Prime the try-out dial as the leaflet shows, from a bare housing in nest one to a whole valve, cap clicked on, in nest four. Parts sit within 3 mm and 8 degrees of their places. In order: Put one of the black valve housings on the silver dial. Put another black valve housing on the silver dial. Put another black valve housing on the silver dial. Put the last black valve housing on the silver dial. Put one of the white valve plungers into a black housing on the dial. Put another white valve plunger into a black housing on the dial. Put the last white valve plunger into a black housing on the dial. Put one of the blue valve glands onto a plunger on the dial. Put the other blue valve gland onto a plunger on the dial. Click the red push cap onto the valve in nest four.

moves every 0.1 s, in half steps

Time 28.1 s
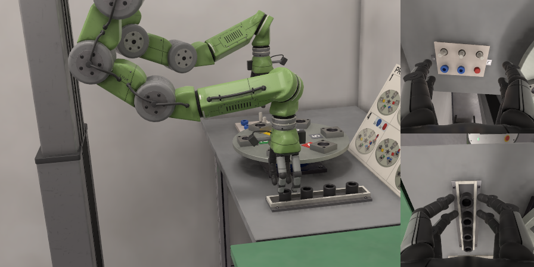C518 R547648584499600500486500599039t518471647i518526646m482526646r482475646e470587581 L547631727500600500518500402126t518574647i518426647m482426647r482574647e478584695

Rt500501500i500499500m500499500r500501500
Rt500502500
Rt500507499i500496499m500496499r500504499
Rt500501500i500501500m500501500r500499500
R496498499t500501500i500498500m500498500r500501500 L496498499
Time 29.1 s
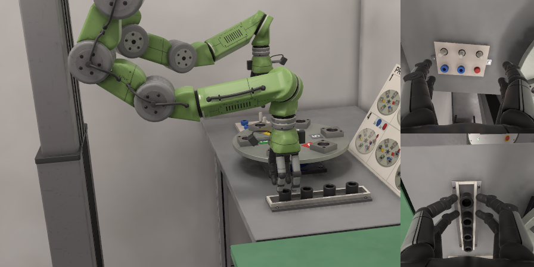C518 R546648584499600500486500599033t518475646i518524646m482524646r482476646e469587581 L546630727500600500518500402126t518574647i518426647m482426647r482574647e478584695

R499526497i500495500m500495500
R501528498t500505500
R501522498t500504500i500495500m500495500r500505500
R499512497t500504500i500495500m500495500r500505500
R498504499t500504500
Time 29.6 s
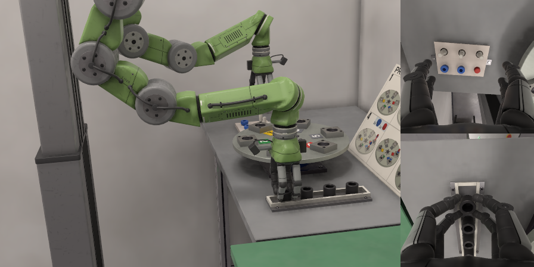C518 R547654583499600500486500599018t518482646i518517647m482517647r482484647e470589581 L546631727500600500518500402126t518574647i518426647m482426647r482574647e478584695

Rt500504500i500495500m500495500r500505500
Rt500504500i500495500m500495500r500505500
Rt500504500i500495500m500495500r500505500
Rt500504500i500500499m500498500r500501500
Rt500502499i500496498m500496498r500504498
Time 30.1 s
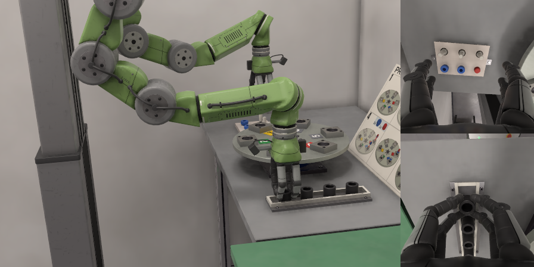C518 R547654583499600500486500599011t518487647i518514647m482513647r482487647e470589581 L546630727500600500518500402126t518574647i518426647m482426647r482574647e478584695

Rt500505498i500491496m500491496r500509496
R498496499
R498484499
R498468499t500504498m500493498
R497448503i500493498
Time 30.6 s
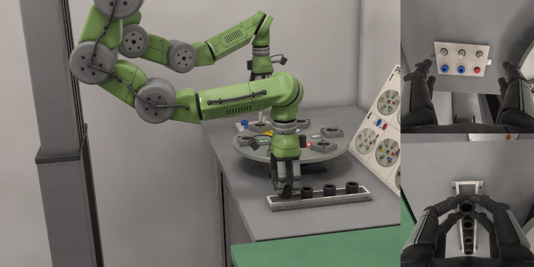C518 R547649583500600500486500599008t519487646i518512646m482511646r482488646e470588581 L546630727500600500518500402126t518574647i518426647m482426647r482574647e478584695

R496432511
R496424533
R494424558
R491438581
R491456593
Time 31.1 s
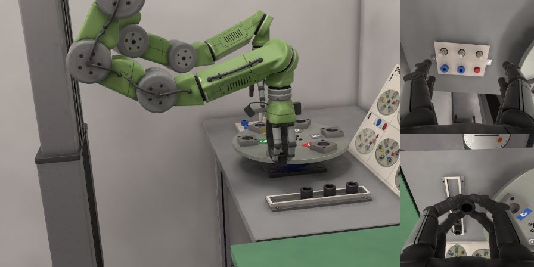C518 R545632597500600500486500599008t519487646i518512646m482511646r482488646e470582583 L546630727500600500518500402126t518574647i518426647m482426647r482574647e478584695

R491470602
R491478604
R489486603e520494530
R488492605e523492533
R488498605
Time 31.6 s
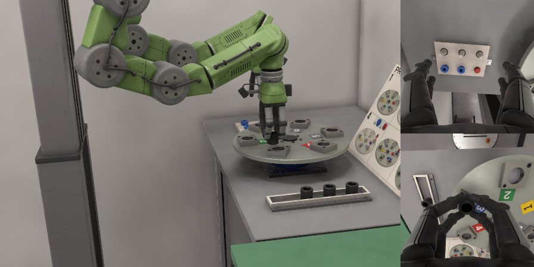C518 R544628622500600499486501599008t519487646i518512646m482511646r482488646e476580590 L546630727500600500518500402126t518574647i518426647m482426647r482574647e478584695

R490500606
R490498606
R490498606
R491498604
R489498603
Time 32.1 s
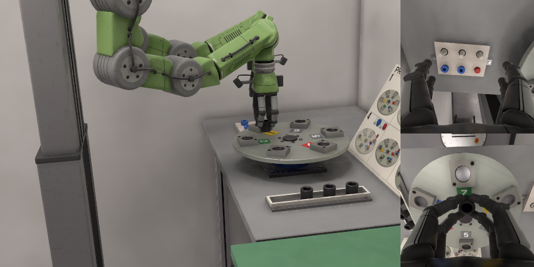C518 R541628653499600499486501599008t519487646i518512646m482511646r482488646e483579603 L546631727500600500518500402126t518574647i518426647m482426647r482574647e478584695

R490496600
R491498591
R492500574
R492504557
R497506535
